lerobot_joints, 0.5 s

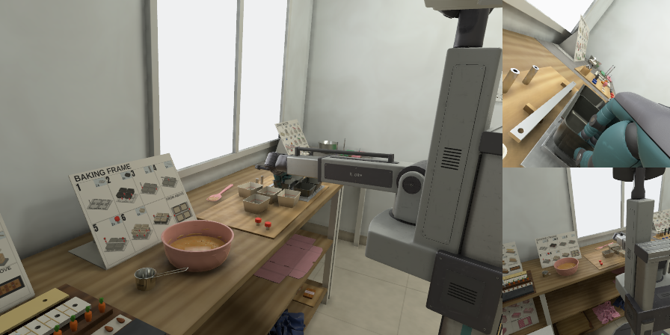R joints 0 84 137 -56 -71 85, 731 -161 59, 11 -31 -95, 29 -90 32, 0, tips 14 40 122, 23 54 121, 6 52 123, -8 29 64, -17 31 57. Torso joints 596. Base. Camera -259 1168 570, 65 -72 -25, -74 -68 4
{"j1.pos": 0.5, "j2.pos": 84.1, "j3.pos": 136.8, "j4.pos": -55.9, "j5.pos": -71.0, "j6.pos": 84.8, "grip.pos": 0, "thumb_x.pos": 14.4, "thumb_y.pos": 39.8, "thumb_z.pos": 121.8, "index_x.pos": 22.8, "index_y.pos": 53.8, "index_z.pos": 120.9, "middle_x.pos": 5.9, "middle_y.pos": 52.4, "middle_z.pos": 123.0, "ring_x.pos": -7.7, "ring_y.pos": 28.6, "ring_z.pos": 64.4, "little_x.pos": -16.6, "little_y.pos": 31.2, "little_z.pos": 56.5, "t1.pos": 596.1, "forward.pos": 0.0, "left.pos": 0.0, "turn_left.pos": 0.0}

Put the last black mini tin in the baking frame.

{"j1.pos": 0.5, "j2.pos": 83.0, "j3.pos": 141.4, "j4.pos": -56.0, "j5.pos": -71.0, "j6.pos": 86.0, "grip.pos": 0, "thumb_x.pos": 14.7, "thumb_y.pos": 54.8, "thumb_z.pos": 115.9, "index_x.pos": 21.8, "index_y.pos": 47.8, "index_z.pos": 118.9, "middle_x.pos": 5.2, "middle_y.pos": 42.4, "middle_z.pos": 117.9, "ring_x.pos": -7.9, "ring_y.pos": 28.6, "ring_z.pos": 62.9, "little_x.pos": -15.9, "little_y.pos": 31.4, "little_z.pos": 57.3, "t1.pos": 596.1, "forward.pos": 0.0, "left.pos": 0.0, "turn_left.pos": 0.0}
